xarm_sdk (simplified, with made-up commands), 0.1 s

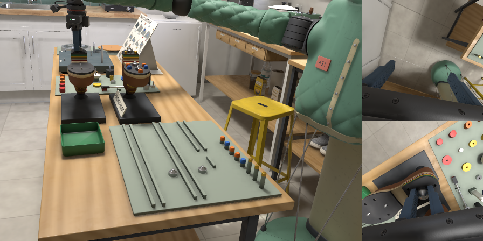R 875 -571 1024, 0 0 -100, -43 -90 0, 22. L 564 562 1157, 0 0 -100, 0 -100 0, 110. Base. Camera 1142 788 1306, -44 -81 -39, -89 45 7
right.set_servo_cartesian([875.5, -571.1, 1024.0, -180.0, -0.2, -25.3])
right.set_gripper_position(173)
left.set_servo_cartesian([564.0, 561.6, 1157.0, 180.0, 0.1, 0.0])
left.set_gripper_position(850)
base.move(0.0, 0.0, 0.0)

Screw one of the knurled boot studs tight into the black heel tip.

right.set_servo_cartesian([873.6, -571.2, 1023.3, -179.7, 0.2, -53.1])
right.set_gripper_position(106)
left.set_servo_cartesian([563.9, 561.7, 1156.9, 180.0, 0.1, 0.0])
base.move(0.0, 0.1, 0.0)
